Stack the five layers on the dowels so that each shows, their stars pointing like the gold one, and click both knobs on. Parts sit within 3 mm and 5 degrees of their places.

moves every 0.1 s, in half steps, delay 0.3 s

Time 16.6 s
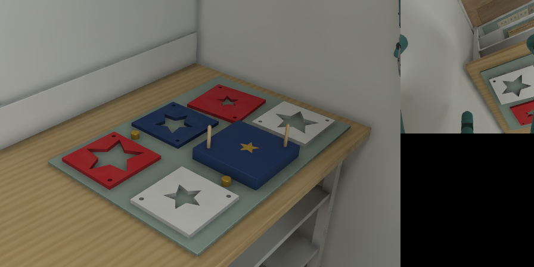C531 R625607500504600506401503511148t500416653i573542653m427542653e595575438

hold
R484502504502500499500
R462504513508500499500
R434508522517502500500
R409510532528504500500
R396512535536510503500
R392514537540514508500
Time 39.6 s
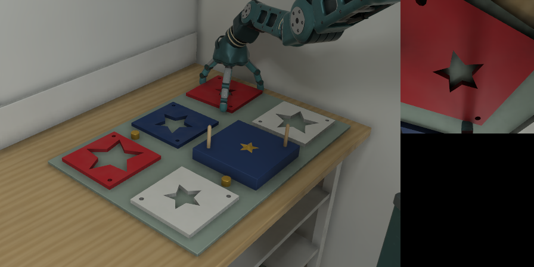C531 R528658566500600500575500434148t500408647i581547646m419547646e563581495

R499444498e500462496
R499452498e499458498
R500458500e500456500
R501460502e500456500
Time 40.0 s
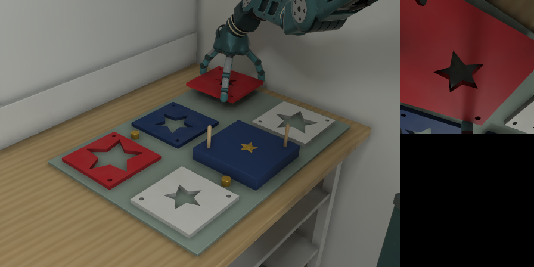C531 R528649566500600500575500434148t500408647i581547646m419547646e563575494

R500458500e500458500
R502456499t500506503i490495505m511493506e500458500
R502460499e500456500
R500472500e498450505
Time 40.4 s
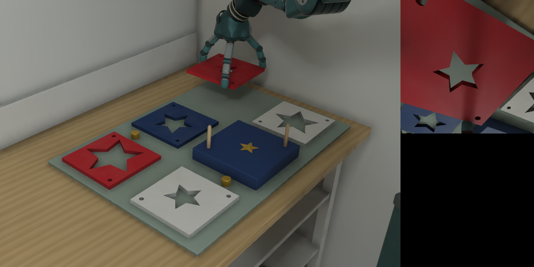C531 R528641566500600500575500434148t500408647i581547646m419547646e563566494

Re498468505
hold
R500500500i490495504
hold
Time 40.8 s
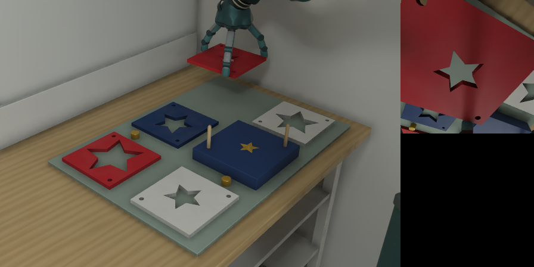C531 R528633566500600500575500434148t500408648i581547647m419547646e563557495

hold
R499498498510484503500
R499496498519464505500i490496504
R500498496530448505500
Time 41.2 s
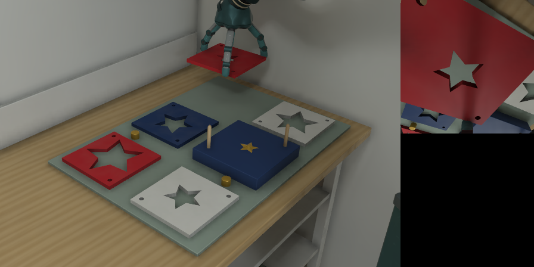C531 R528633566500600500575500434148t500408648i581547646m419547647e563556495

R500494496537436507500i490496504
R499496492537426500500t499506502i490496504
R498492494536418492500t499506502i490496504
R496492495530414484500t499506502i490496505
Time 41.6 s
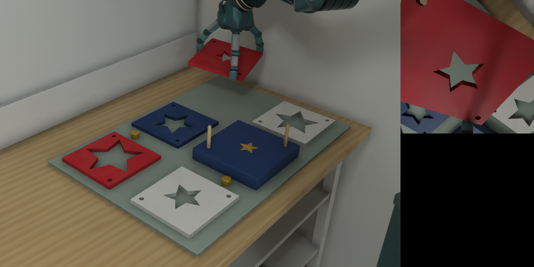C531 R527632566495599515590511457148t500408648i581547646m419547647e566562490

R496492495526410479500t499506502i490496505
R496492495524410473500t499506502i490496505
R497492493522410470500t499506502i490496504
R497490488520410468500t499506502i490496504
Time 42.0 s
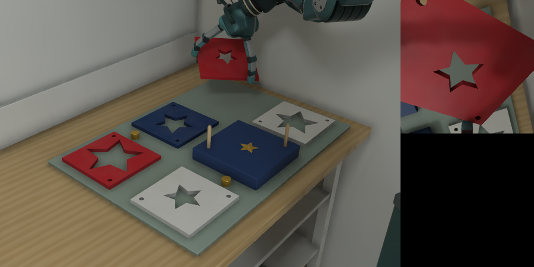C531 R527631565486594532598508517148t500408647i581547646m419547647e570567486

R498488484519410467500t499506503i490496505
R496490480521410466500t499506503i490496505
R497490477523412465500t499506503i490496505
R498490473529412465500t499506502i490496504
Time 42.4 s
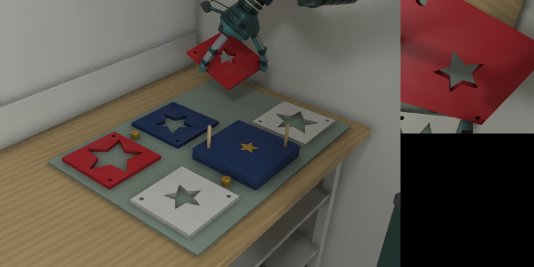C531 R526629563483591537568483572148t500408647i581547646m419547647e567561492

R500490468532414466500t499506502i490496504
R500492461533416465500t499506502i490496504
R500490457533416463500t499506503i490497504
R501490450529416460500t499506503i490497504m511494505
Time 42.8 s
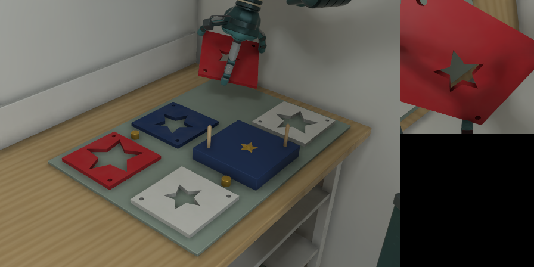C531 R526627558480588543506458590148t500408647i581547647m419547647e563561490

R502490445526418457500t499506503i490497504
R503492438525418455500t499506502i490497504
R502494430523418456500t499506502i490497504
R504494419522418457500t499506502i490497504
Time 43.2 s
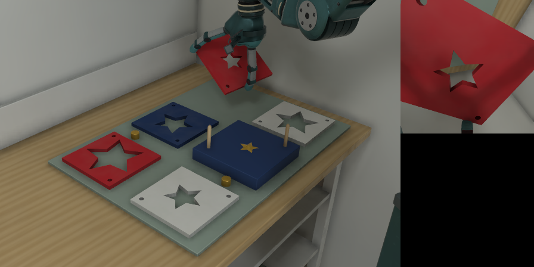C531 R526625550475584548452446569148t500408648i581547646m419547647e562572476

R505496410517420457500t499506502i490497504
R508500402512424459500t499506502i490497504
R510502397504428462500t499506502i490497504
R513506392497434465500t499506503i490497504
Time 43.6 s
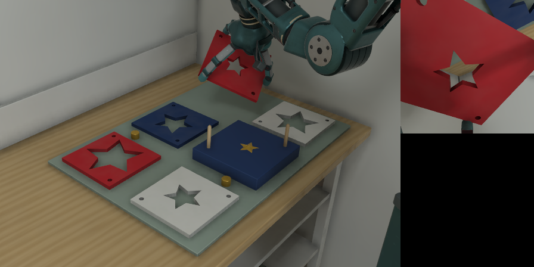C531 R527623534473584547408463512148t500408648i581547646m419547647e564581460

R513510392491436467500t499506503i490497504
R513516393485442467500t499506503i490497504
R513520398478446468500t499506502i490497504
R511526414469456465500t499506502i490497504
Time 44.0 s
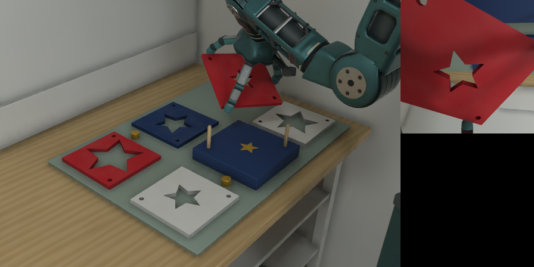C531 R529624512475590535408489463148t500408648i581547646m419547647e573586444

R506528435464466465500t499506502i490497504
R503530460472478473500t499506502i490497504
R502530478481486484500t499506502i490497504
R502520488491494493500t499506502i490497504
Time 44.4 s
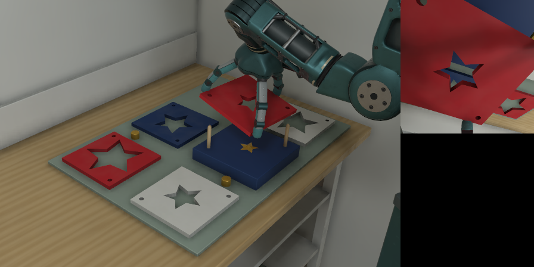C531 R532628494487598516423500436148t500408648i581547646m419547647e578588436

Rt499506503i490497505
Rt499506503i490497504
R500500500t499506503i490497504
Rt499506502i490497504
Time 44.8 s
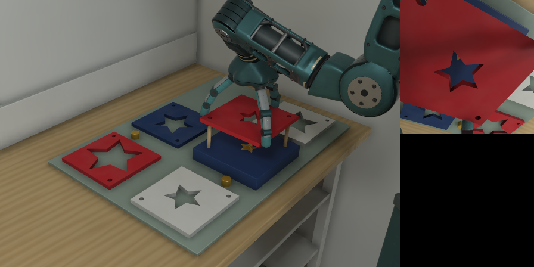C531 R533634487500600500431500427148t500408647i581547646m419547647e575587438

R500506500t499506502i490497504m512494505
R501508502t499506502i490497504
R500510500t499506502i490497504
R500510500t499506502i490497504
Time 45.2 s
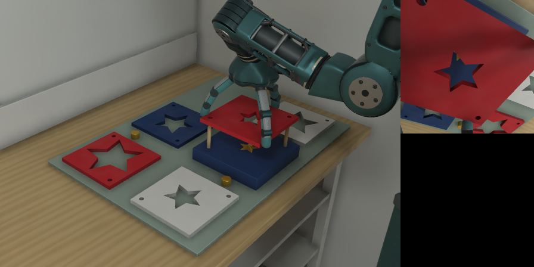C531 R533634487500600500431500428148t500408648i581547646m419547647e575587438

R500510500t499506502i490497504
R500512500t499506503i490497504
R500518500t499506503i490497504m511494505
R500524500t499506503i490498504
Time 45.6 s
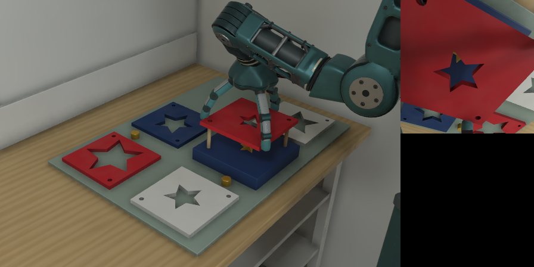C531 R533636487500600500431500428148t500408647i581547646m419547647e575587438

R500530500t499507502i490498504
R500534500t499507502i490498504
R502536499t499506502i490498504m512494505
R502536499t499506502i490498504m512494505
